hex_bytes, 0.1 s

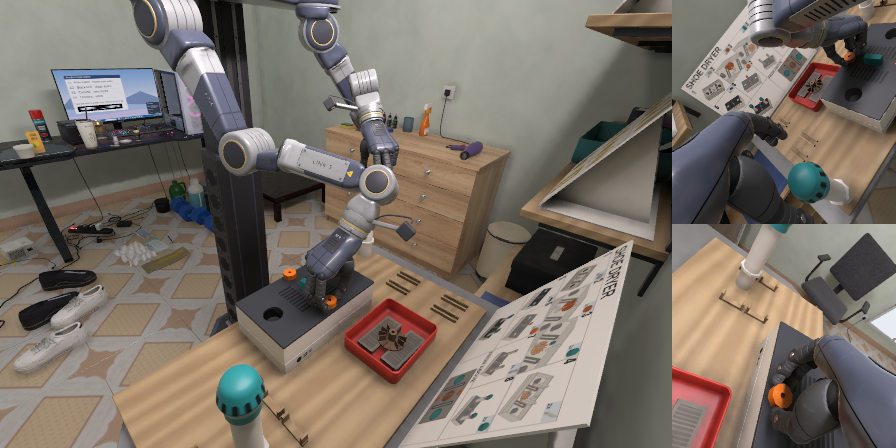R 5 428 472, 0 100 0, -81 0 -59, 22, tips 11 28 124, 25 63 125, 6 67 126, -10 43 56, -22 42 51. L 101 289 766, 0 100 0, -37 0 93, 88, tips 15 4 125, 24 -98 126, 7 -98 125, -10 -40 66, -21 -39 59. Base. Camera 529, 2 48 88, 100 -4 0

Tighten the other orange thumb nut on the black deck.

8098017D780B7ED7A2B007FF7DF80180382680280982680180080080080080080080080080080080080015F800800800800800800800800800800800800800800800800800800
